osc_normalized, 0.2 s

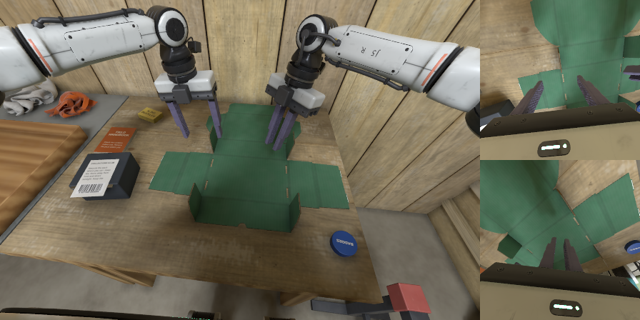R 540 -64 101, -15 20 -97, -75 -66 -2, 20. L 561 138 108, 0 -11 -99, -5 -99 11, 88. Base. Camera 147 5 481, 65 4 -76, 6 -100 0

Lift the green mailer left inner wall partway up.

[-0.009, 0.019, -0.062, -0.042, 0.085, -0.196, 0.75, -0.066, 0.109, -0.022, 0.036, -0.002, 0.000, -0.38, 0.000, 0.000, 0.000]
